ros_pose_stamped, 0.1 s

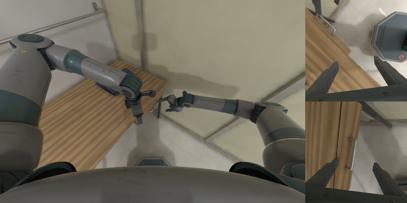R 583 -87 777, 35 51 -79, -45 -65 -62, 95. L 416 86 948, 8 2 -100, -95 -30 -8, 99. Base. Head 0 54. Camera 128 -1 1482, 58 0 -82, 0 -100 0
right_pose: {position: {x: 0.5825, y: -0.0866, z: 0.7774}, orientation: {x: -0.902, y: 0.282, z: -0.098, w: 0.312}}
right_gripper: {position: 0.0947}
left_pose: {position: {x: 0.4155, y: 0.0862, z: 0.9476}, orientation: {x: -0.806, y: 0.590, z: -0.025, w: 0.034}}
left_gripper: {position: 0.0987}
base: {forward: 0.0000, left: 0.0000, turn_left: 0.000}
head: {pan: 0.001, tilt: 0.951}

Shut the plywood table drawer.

right_pose: {position: {x: 0.5683, y: -0.1089, z: 0.8051}, orientation: {x: -0.912, y: 0.284, z: -0.087, w: 0.283}}
right_gripper: {position: 0.1117}
left_pose: {position: {x: 0.4096, y: 0.0788, z: 0.9579}, orientation: {x: -0.801, y: 0.597, z: -0.025, w: 0.033}}
left_gripper: {position: 0.1137}
base: {forward: 0.0000, left: 0.0001, turn_left: 0.001}
head: {pan: 0.001, tilt: 0.950}
